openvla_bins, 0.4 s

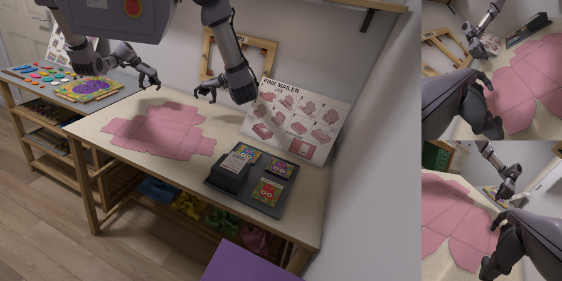R -36 -208 1288, -28 76 59, -91 -41 10, 36, tips 15 11 114, 24 82 116, 5 43 74, -11 40 66, -27 38 60. L -313 -271 1320, 5 83 55, -99 -2 12, 37, tips 15 -11 115, 24 -82 116, 5 -43 74, -11 -40 66, -27 -38 59. Base. Camera 676, 12 -82 -56

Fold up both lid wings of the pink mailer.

123 156 147 128 128 128 97 128 128 128 128 128 128 128 128 128 128 128 128 128 128 128 123 157 147 128 128 128 99 128 128 128 128 128 128 128 128 128 128 128 128 128 128 128 128 128 128
